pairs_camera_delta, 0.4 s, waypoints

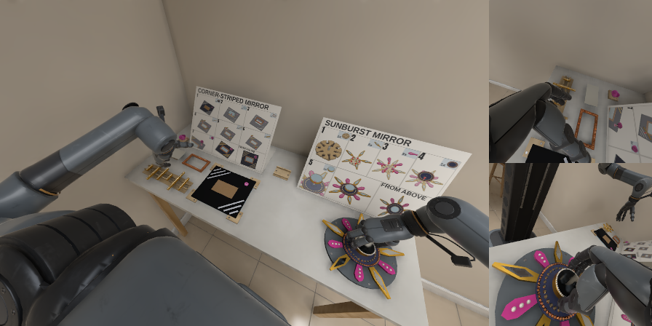R 379 256 534, 0 67 74, -99 -7 7, 50, tips 16 12 123, 27 80 125, 6 78 124, -13 40 63. L -256 -46 647, 32 1 95, 89 -35 -30, 96, tips 17 13 122, 29 -106 123, 6 -107 125, -18 -107 121. Base. Camera 613, 0 -67 -74

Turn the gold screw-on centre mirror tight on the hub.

R: position x=+0 y=+2 z=+1 rotation rx=+0.0 ry=+31.5 rz=+34.3 grip=-15 thumb thumb_x=+2 thumb_y=+14 thumb_z=-2 index index_x=+0 index_y=-6 index_z=-1 middle middle_x=+0 middle_y=-6 middle_z=-1 ring ring_x=+0 ring_y=+0 ring_z=-3 | L: position x=+0 y=+0 z=+0 thumb thumb_x=+0 thumb_y=+0 thumb_z=+0 index index_x=+0 index_y=+0 index_z=+0 middle middle_x=+0 middle_y=+0 middle_z=+0 | base forward=+0 left=+0 turn_left=+0.0
